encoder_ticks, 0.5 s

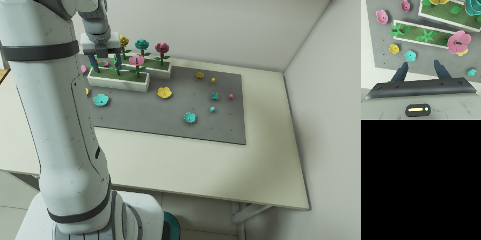R joints -14 26 105 0 49 -1, 558 124 172, 1 0 -100, 27 -96 1, 69. Torso joints 495. Base. Camera 13 -130 738, 54 -2 -84, 9 -99 8
1887,2342,3245,2043,2603,2034,69,495,0,0,2048

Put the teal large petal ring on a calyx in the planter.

1822,2417,3327,2046,2447,1929,69,495,0,0,2048
